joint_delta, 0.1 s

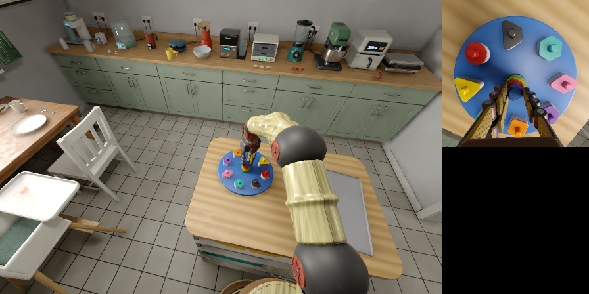R joints -24 38 23 69 0 50 164, 678 285 96, 1 0 -100, -64 77 0, 30. Torso joints 307. Base. Camera 55 222 915, 62 22 -75, 33 -94 0

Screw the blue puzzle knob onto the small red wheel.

R499499500501500500513510 B500500500
